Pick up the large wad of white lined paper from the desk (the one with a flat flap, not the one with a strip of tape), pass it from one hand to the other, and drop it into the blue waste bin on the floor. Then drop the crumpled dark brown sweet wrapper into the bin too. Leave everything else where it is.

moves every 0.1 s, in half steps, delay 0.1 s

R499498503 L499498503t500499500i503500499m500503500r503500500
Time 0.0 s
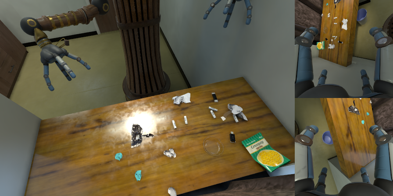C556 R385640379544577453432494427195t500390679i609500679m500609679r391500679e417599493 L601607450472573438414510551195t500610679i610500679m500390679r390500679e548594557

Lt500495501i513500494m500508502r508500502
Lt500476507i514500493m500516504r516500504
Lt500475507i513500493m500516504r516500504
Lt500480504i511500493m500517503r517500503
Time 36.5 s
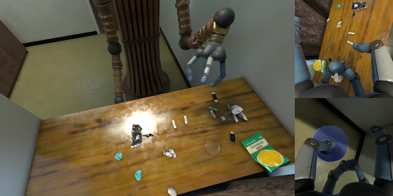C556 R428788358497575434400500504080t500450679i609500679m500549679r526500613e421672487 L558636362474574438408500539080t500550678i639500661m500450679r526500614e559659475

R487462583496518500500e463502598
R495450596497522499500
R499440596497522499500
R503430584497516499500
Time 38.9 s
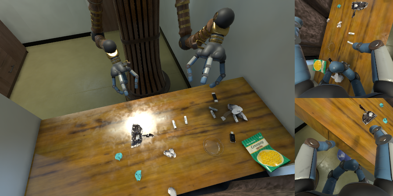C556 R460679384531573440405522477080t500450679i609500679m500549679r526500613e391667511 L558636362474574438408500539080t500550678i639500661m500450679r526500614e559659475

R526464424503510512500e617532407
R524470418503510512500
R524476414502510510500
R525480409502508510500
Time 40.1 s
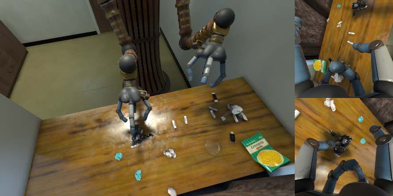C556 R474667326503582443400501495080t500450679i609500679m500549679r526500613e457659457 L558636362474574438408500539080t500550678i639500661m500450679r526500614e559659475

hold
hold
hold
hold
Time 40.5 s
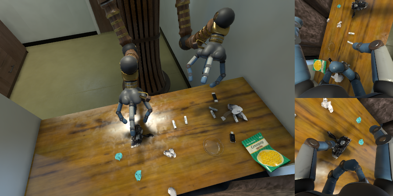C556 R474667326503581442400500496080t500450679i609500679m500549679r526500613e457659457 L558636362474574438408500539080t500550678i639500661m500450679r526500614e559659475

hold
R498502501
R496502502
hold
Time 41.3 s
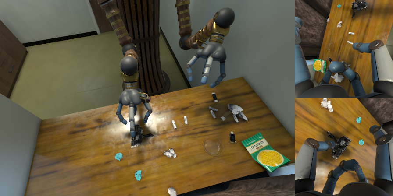C556 R474670324502581442400500496080t500450679i609500679m500549679r526500613e457659457 L558636362474574438408500539080t500550678i639500661m500450679r526500614e559659475

R502558458
R500560454
R500554459
R501546467
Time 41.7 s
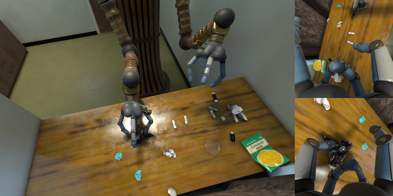C556 R475683314502582442400500496080t500450679i609500679m500549679r526500613e458657453 L558636362474574438408500539080t500550678i639500661m500450679r526500614e559659475

R500534474
R499524483
R501512491
hold
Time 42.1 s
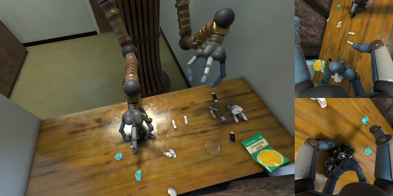C556 R475689310502581442400500496080t500450679i609500679m500549679r526500613e458656451 L558636362474574438408500539080t500550678i639500661m500450679r526500614e559659475

hold
hold
hold
Rm499501499
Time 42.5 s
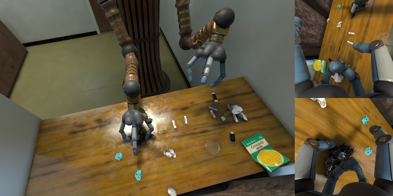C556 R475689310503581442400500496080t500450679i609500679m500549679r526500613e458656451 L558636362474574438408500539080t500550678i639500661m500450679r526500614e559659475

R497498503
hold
hold
Rm500500501
hold
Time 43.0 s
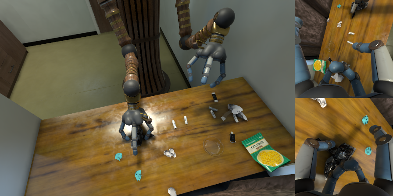C556 R475689310503581442400500496081t500450679i609500679m499550678r526500613e458656451 L558636362474574438408500539080t500550678i639500661m500450679r526500614e559659475

Rt500513500m501493501
R498498501t500510503m501493502
Rt500511502m501493502
Rt500514499m500493501
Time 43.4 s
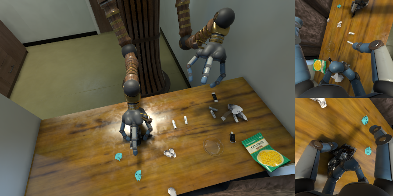C556 R475688310503581442400500495065t500460681i609500679m500544681r526500613e458656451 L558636362474574438408500539080t500550678i639500661m500450679r526500614e559659475

Rm500492501
R498500501500500500500m499491499
R498500501m499490499
Rm498489498
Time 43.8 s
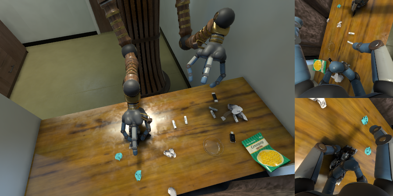C556 R475688310503581442400500495044t500472679i609500679m501536681r526500613e458656451 L558636362474574438408500539080t500550678i639500661m500450679r526500614e559659475

Rm497489497
Rm497487496
Rm498487495
Rm501497499
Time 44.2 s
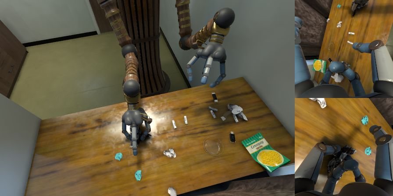C556 R475689310503581442400500495031t500472679i609500679m498523678r526500613e458656451 L558636362474574438408500539080t500550678i639500661m500450679r526500614e559659475

Rm502503501
Rm502506502
Rt500510501m501493500
Rm500493500
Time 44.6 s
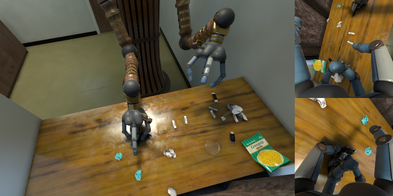C556 R475689310503581442400500495031t500474680i609500679m500525679r526500613e458656451 L558636362474574438408500539080t500550678i639500661m500450679r526500614e559659475

Rt500510500m500493500
Rt500511499m500493500
Rt500511499m500493500
Rt500512498
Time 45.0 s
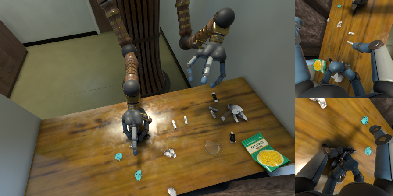C556 R475688310503581442400500495012t500486681i609500679m500518680r526500613e458656451 L558636362474574438408500539080t500550678i639500661m500450679r526500614e559659475

Rt500516494m500492498
Rt500517491m500491497
Rt500508494m499490496
Rt500499498m497488495
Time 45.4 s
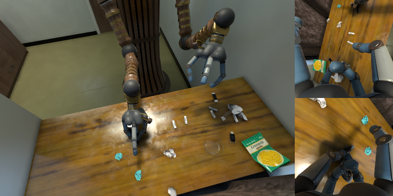C556 R475688310503581442400500495000t500498677i609500679m502517682r526500613e458656451 L558636362474574438408500539080t500550678i639500661m500450679r526500614e559659475

Rt500496500
hold
Rt500500499
Rt500502499m498491496
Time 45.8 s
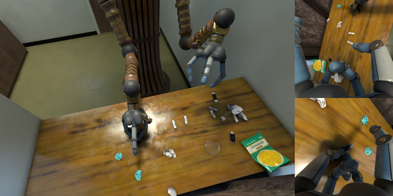C556 R475689310503581442400500495002t500490679i609500679m500512680r526500613e458656451 L558636362474574438408500539080t500550678i639500661m500450679r526500614e559659475

Rm498491496
R499488503
R499470503
R495448504
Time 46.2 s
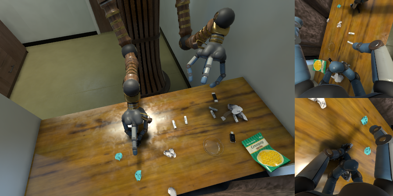C556 R475686310503581442400500495002t500489679i609500679m499510680r526500613e458656451 L558636362474574438408500539080t500550678i639500661m500450679r526500614e559659475

R492432508e518486486
R483422511e518486486
R475420519
R467428525
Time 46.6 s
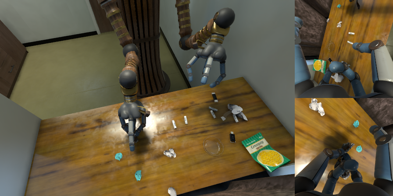C556 R472670312503581441400500495002t500489680i609500679m499510680r526500613e461654449 L558636362474574438408500539080t500550678i639500661m500450679r526500614e559659475

R467440525
R475462517
R488484507
hold
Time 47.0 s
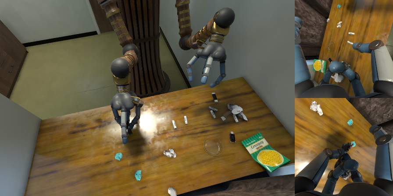C556 R467661316503581442400500495002t500489680i609500679m499510680r526500613e460654448 L558636362474574438408500539080t500550678i639500661m500450679r526500614e559659475

hold
hold
hold
hold
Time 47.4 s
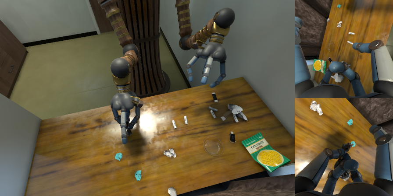C556 R467661316503581442400500495002t500489680i609500679m499510680r526500613e460654448 L558636362474574438408500539080t500550678i639500661m500450679r526500614e559659475

hold
hold
hold
hold
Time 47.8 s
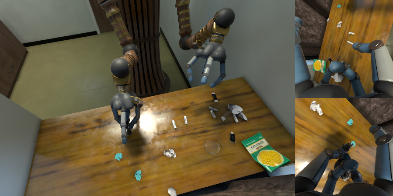C556 R467661316503581442400500495002t500489680i609500679m499510680r526500613e460654448 L558636362474574438408500539080t500550678i639500661m500450679r526500614e559659475

hold
hold
hold
hold
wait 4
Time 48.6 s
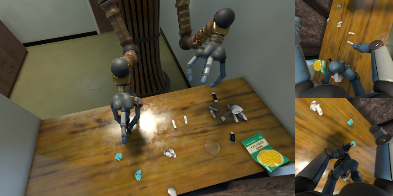C556 R467661316503581442400500495002t500489680i609500679m499510680r526500613e460654448 L558636362474574438408500539080t500550678i639500661m500450679r526500614e559659475

hold
hold
hold
hold
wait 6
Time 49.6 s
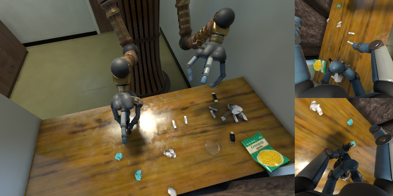C556 R467661316503581442400500495002t500489680i609500679m499510680r526500613e460654448 L558636362474574438408500539080t500550678i639500661m500450679r526500614e559659475

hold
hold
hold
hold
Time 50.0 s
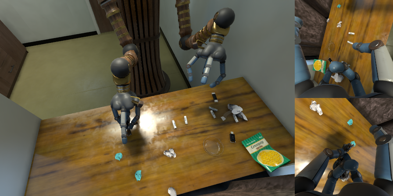C556 R467661316503581442400500495002t500489680i609500679m499510680r526500613e460654448 L558636362474574438408500539080t500550678i639500661m500450679r526500614e559659475

R491502534501496497500
R483506568503494492500
R478508592506492489500
R476508603506490489500
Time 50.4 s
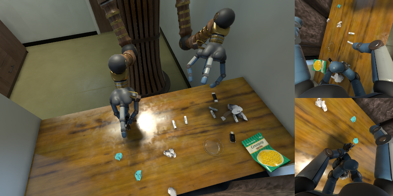C556 R465662328509582444400505492002t500489680i609500679m499510680r526500613e455660456 L558636362474574438408500539080t500550678i639500661m500450679r526500614e559659475

R474512609508490488500
R476512608507490486500
R476512608507488486500
R475514610510488487500
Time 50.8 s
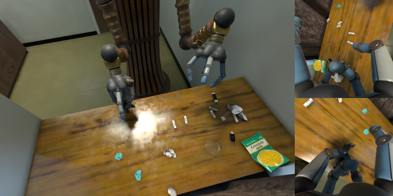C556 R460665351521583448402514484002t500488680i609500679m499510679r526500613e440668472 L558636362474574438408500539080t500550678i639500661m500450679r526500614e559659475

R474516609510488487500
R474518609509488485500
R473524605509488485500m499493496
R470532599509488485500
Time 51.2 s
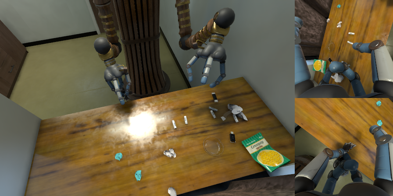C556 R454669375532583454406524477002t500488680i609500679m499510679r526500613e418672490 L558636362474574438408500539080t500550678i639500661m500450679r526500614e559659475

R469544591511486485500e392490589
R467554586510486483500e394480593
R466564575503488488500
R467572566498488494500
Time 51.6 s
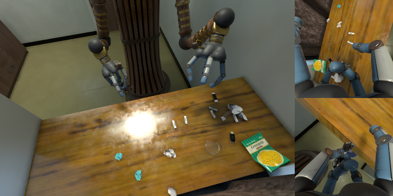C556 R448681393544581462411534470001t500488680i609500679m499510679r526500613e394668511 L558636362474574438408500539080t500550678i639500661m500450679r526500614e559659475

R467582555494488500500
R466594543489490505500
R467600529488492507500e448460567
R467604518486492508500e459468548
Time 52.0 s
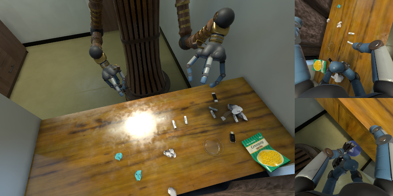C556 R440701402545580460413529461001t500488680i609500679m499510679r526500613e380659529 L558636362474574438408500539080t500550678i639500661m500450679r526500614e559659475

R468606507486492508500e476480530
R469606498488494507500e486490513
R472604490488494507500e491496499
R471604488488494507500e496502491
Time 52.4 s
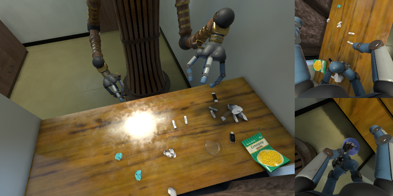C556 R434724401543578455414520454001t500488680i609500679m499510679r526500613e375656533 L558636362474574438408500539080t500550678i639500661m500450679r526500614e559659475

R473604483488494507500e499506481
R475604478486494508500e502512469
R479602470486494508500e506516458
R481598460486494508500e510520446
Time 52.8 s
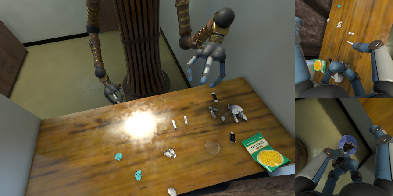C556 R428747396541576449415511448001t500488680i609500679m499510679r526500613e375658527 L558636362474574438408500539080t500550678i639500661m500450679r526500614e559659475

R488594451486492508500e514524435
R491592443485492511500e520528424
R498584434488504507500
R505576424491520504500
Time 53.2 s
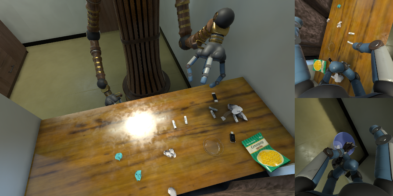C556 R425768383539573443417502445001t500488680i609500679m499510679r526500613e380664511 L558636362474574438408500539080t500550678i639500661m500450679r526500614e559659475

R512564419494528502500
R515550418496530502500e609534430
R518540419498528501500e609524428
R520530429498524501500
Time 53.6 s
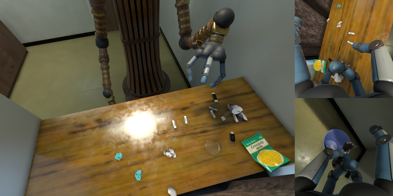C556 R427780365527571434407500462001t500488680i609500679m499510679r526500613e401671497 L558636362474574438408500539080t500550678i639500661m500450679r526500614e559659475

R520522435498522501500
R519518438498520501500
R521516437498518501500
R522514434497518499500
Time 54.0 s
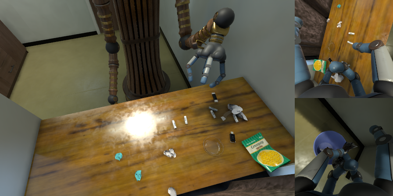C556 R431785351518569430403500475001t500488680i609500679m499509679r526500613e425672483 L558636362474574438408500539080t500550678i639500661m500450679r526500614e559659475

R522512430497520499500
R520510433500518500500
R519508442500514500500e540466399
R515506453498512501500e522466408
